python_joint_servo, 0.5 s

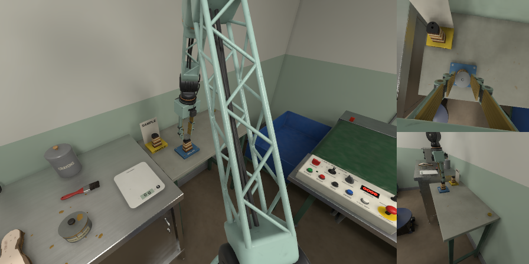R joints 28 38 110 9 26 -35, 715 -345 141, 14 0 -99, -1 -100 0, 50. Torso joints 155. Camera 45 152 779, 59 -53 -60, -67 -74 0
arm.servo_j([0.495, 0.661, 1.914, 0.150, 0.447, -0.615])
arm.gripper.move(0.050)
torso.move(0.155)

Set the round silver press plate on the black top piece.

arm.servo_j([0.496, 0.674, 1.918, 0.156, 0.429, -0.621])
arm.gripper.move(0.043)
